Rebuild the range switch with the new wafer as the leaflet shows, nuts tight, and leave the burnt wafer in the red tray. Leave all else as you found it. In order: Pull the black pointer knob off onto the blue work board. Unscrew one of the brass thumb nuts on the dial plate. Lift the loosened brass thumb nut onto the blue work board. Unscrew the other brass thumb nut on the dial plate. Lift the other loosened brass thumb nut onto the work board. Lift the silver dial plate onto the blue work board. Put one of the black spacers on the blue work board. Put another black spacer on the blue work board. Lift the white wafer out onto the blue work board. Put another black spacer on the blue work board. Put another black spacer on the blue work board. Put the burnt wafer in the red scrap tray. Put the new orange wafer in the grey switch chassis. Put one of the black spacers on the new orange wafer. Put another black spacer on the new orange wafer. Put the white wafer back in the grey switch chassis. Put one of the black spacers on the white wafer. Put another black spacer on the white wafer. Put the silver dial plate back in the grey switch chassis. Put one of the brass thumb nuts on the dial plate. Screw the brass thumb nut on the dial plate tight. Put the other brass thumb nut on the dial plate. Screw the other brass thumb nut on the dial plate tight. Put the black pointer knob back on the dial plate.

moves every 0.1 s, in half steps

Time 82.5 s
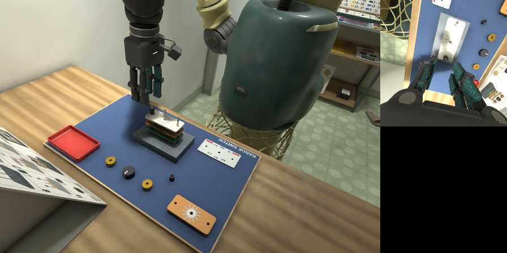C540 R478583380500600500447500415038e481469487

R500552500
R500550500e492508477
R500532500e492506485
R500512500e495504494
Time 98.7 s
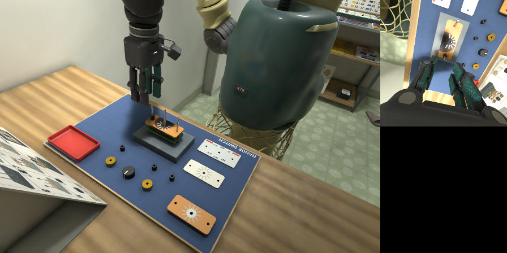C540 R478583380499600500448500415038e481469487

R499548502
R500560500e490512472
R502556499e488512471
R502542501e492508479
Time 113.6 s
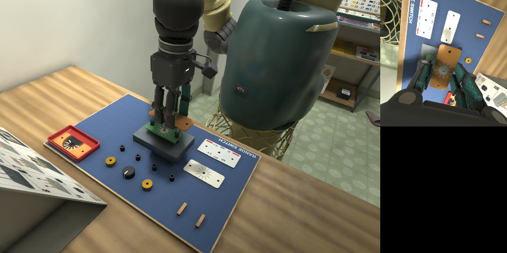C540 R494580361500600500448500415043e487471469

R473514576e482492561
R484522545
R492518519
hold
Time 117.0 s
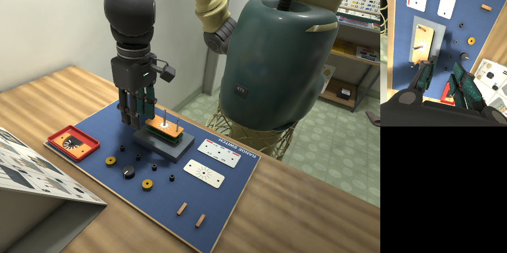C540 R474588360500600501448501415038e476477468

R477594480e479534450
R490590493e485530458
R496562499e492518472
R500530500
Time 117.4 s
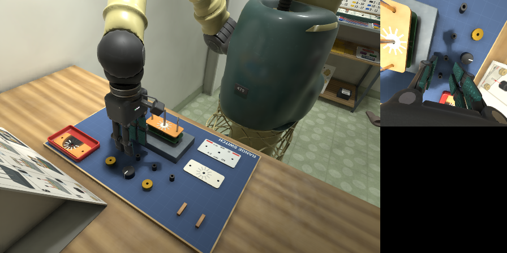C540 R471606357500600501448500415038e472484459

hold
hold
hold
R501520498500502500484
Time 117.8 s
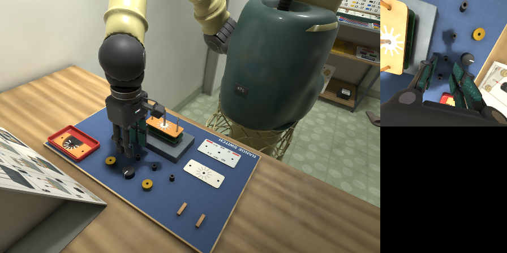C540 R471607357499600500448500415038e472484458

R501538498
R500538500
R500524500
hold
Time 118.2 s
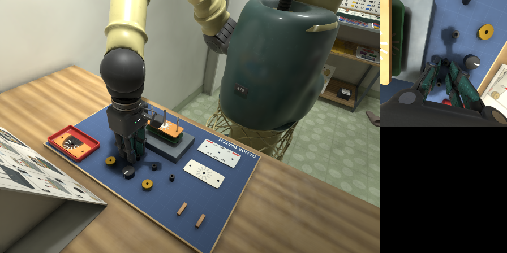C540 R471614357500600500447500415022e472486455

R502502501
R502500501500500500478e493504502
hold
hold
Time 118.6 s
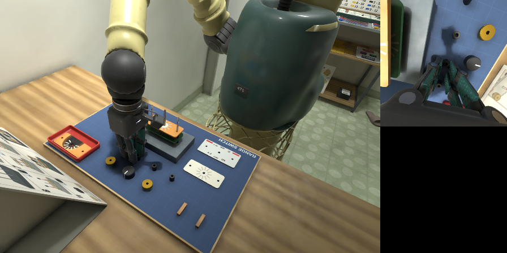C540 R471614357500600500447500415011e471486455

hold
R500496500
R500478500
R500454500
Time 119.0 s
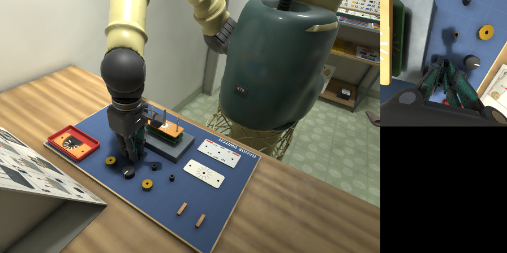C540 R471612357500600500447500415012e471486456

R501426502e509478534
R502408507e510472545
R504402516e514468552
R508408528e514468556
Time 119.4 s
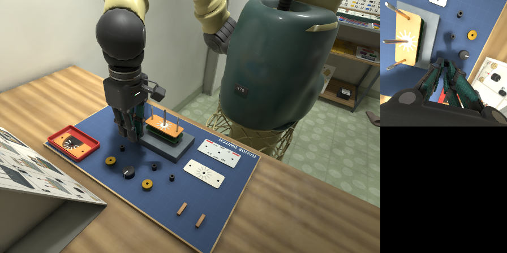C540 R471593359499600500447499415012e474479465

R513422546e514468567
R518436566e515468575
R522464580e512472579
R524492580e508478571
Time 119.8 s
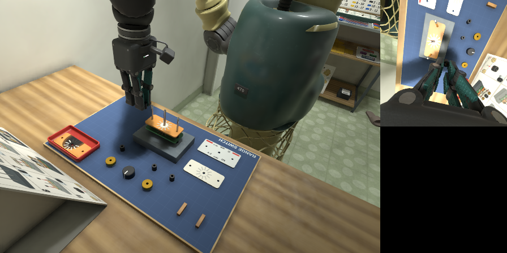C540 R475580372499600500447499415012e477472482

R516516557e501490544
R509526532
R503518511
R501506502
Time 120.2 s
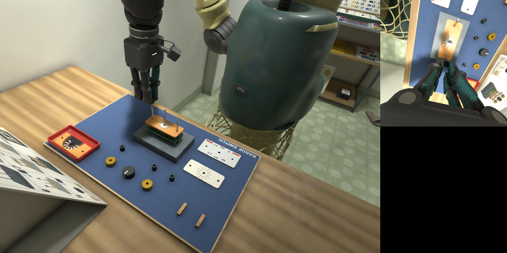C540 R477583380500600500447500415012e478471488

hold
hold
R501502498500498500500
R501504498
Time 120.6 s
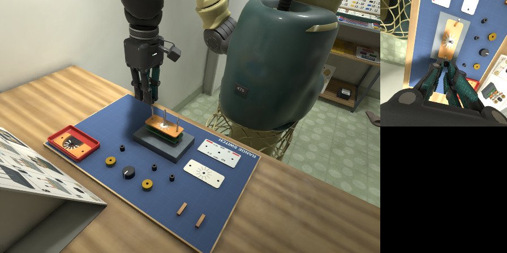C540 R478584380500600500447500415012e478471488

R501508498
R502512501
R502514501
R500512500
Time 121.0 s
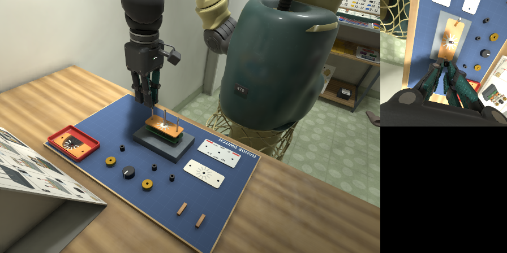C540 R478586380500600500448500415012e477471486

hold
R500502500
hold
hold
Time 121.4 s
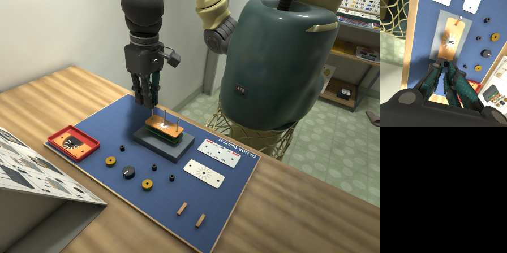C540 R478587380500600500448500415012e477472486

R501522498
R501542498e489510480
R500548500e488512478
R500542500e491508481
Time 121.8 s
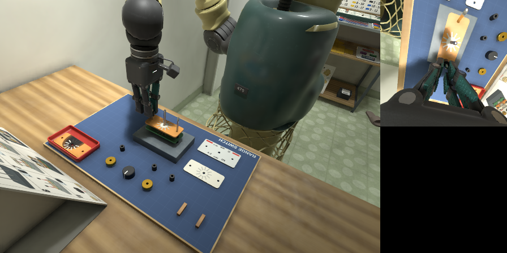C540 R477595380500600500448500415012e476473483

R500526500e496506484
R500512500500500500514
R500502500500500500510
hold
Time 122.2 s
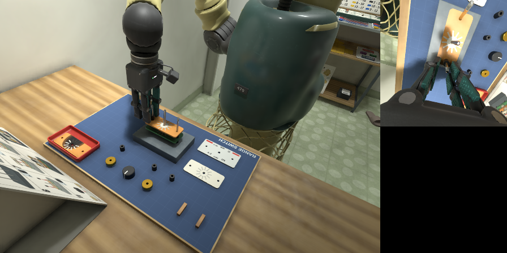C540 R477598380500600500448500415021e475474481

hold
R502492501
R502464501
R501436498e510488530
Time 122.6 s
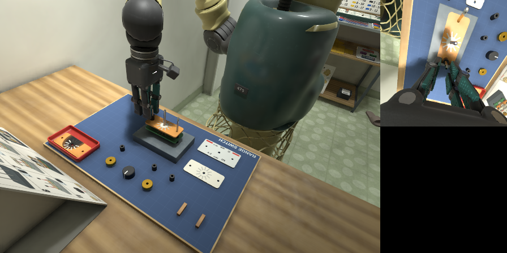C540 R478593380500600500448500415022e476473482

R501428496e509488532
R501438490e509492519
R507458462e510498482
R512476433500500500516e512504447
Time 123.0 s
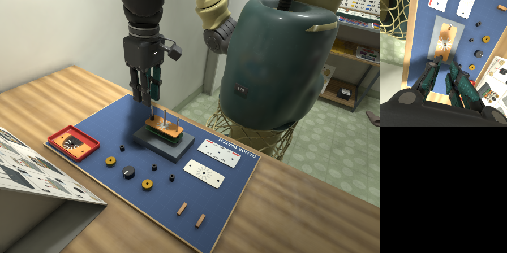C540 R478581375500600500448500415022e478471485

R516498413e511512422
R517514409e510520411
R513536414e506526410
R511558428e502532417
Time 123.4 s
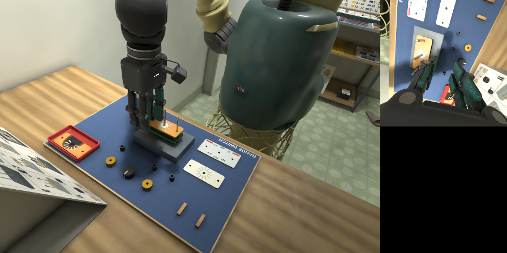C540 R481586356500600501447501415038e480475466

R509578448e498532429
R505586468e495532440
R503582484e493528454
R502568494e493522467
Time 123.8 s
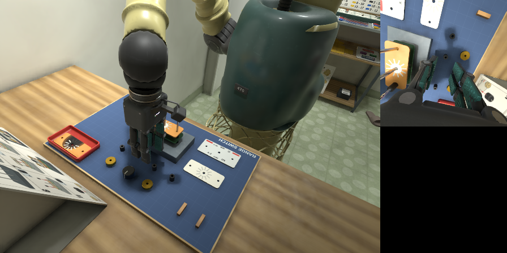C540 R482603349500600501448501415038e479482453

R500540500e494512484
hold
hold
hold
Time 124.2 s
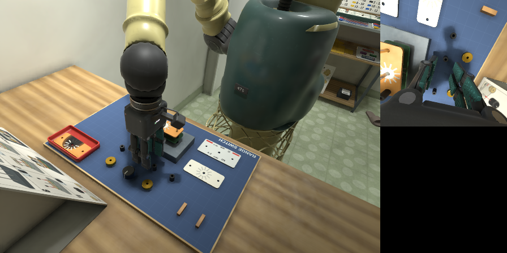C540 R482606349500600500448500415038e478484451

R502520499500500500484
R502540501
R500538500
R500524500
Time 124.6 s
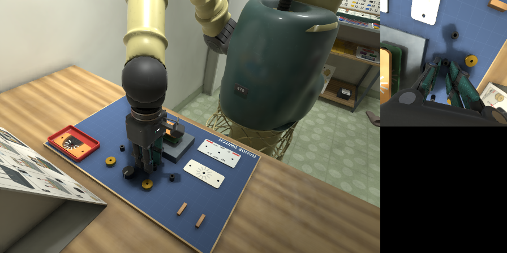C540 R482613349500600500448500415022e478486447

hold
R502502501
R500500500500500500478
hold
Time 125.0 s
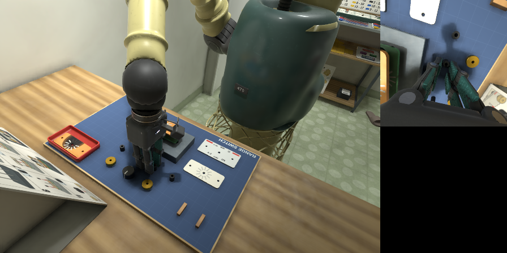C540 R482614349500600500448500415012e479486447

hold
hold
R500496500
R500478500e497494511
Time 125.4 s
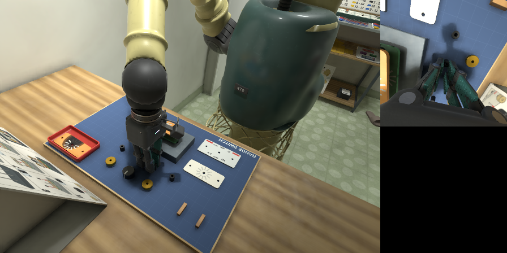C540 R482614349500600500448500415012e478486447

R502454501e499488523
R503428503e507478533
R505410506e511470541
R509404513e513466546
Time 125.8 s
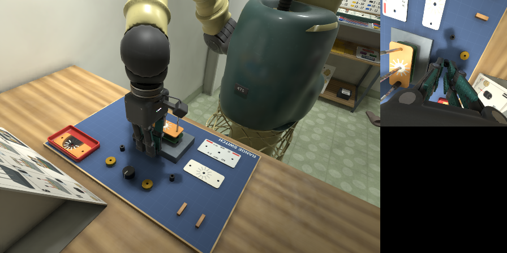C540 R483597350500600500448500415012e480481454

R514406523e516466553
R526418539e518464560
R536436555e520464565
R543464567e520466565
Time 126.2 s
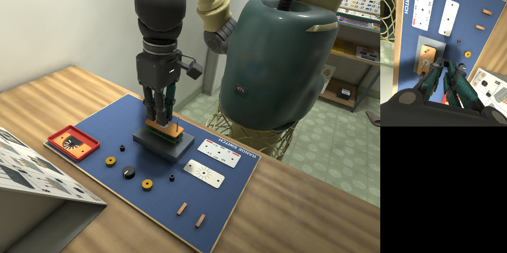C540 R489580360499600499448499415012e484473467

R546492570e517474555
R533514551e509484532
R517524526e503496509
R506520508e499502498
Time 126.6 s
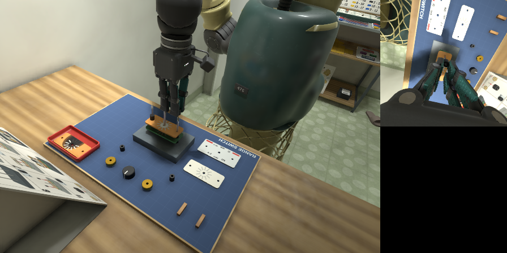C540 R495583369500600500448500415012e487469475

Re499502498
hold
hold
R502502501
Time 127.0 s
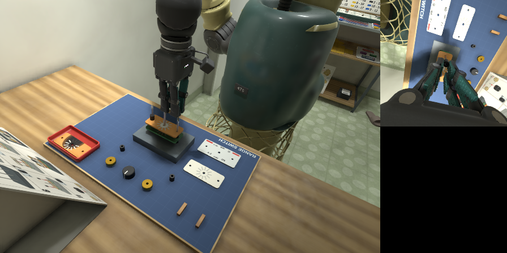C540 R495584369500600500448500415012e486469475

R502506501
R502508501
R501512498
R501514498
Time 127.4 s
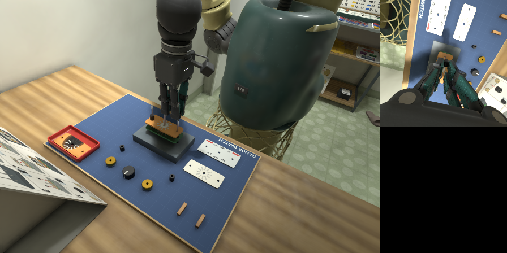C540 R496585369500600500448500415012e487469474

R500512500
hold
hold
hold
R500522500e497506489
